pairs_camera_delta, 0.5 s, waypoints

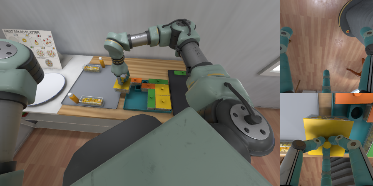R -114 -75 599, -2 57 82, 82 48 -31, 10, tips 0 -11 146, 12 7 145, -12 7 145. L -467 210 231, 0 58 81, 85 -42 30, 142, tips 0 82 147, 71 -41 147, -71 -41 147. Base. Head -31 54. Camera 584, 0 -58 -81

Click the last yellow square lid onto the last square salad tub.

R: position x=+109 y=+29 z=-22 rotation rx=-0.3 ry=-1.7 rz=-2.9 grip=-2 thumb thumb_x=+0 thumb_y=+19 thumb_z=-12 index index_x=-24 index_y=-14 index_z=-18 middle middle_x=+24 middle_y=-14 middle_z=-18 | L: position x=+0 y=+0 z=+0 | base forward=+0 left=+0 turn_left=+0.0
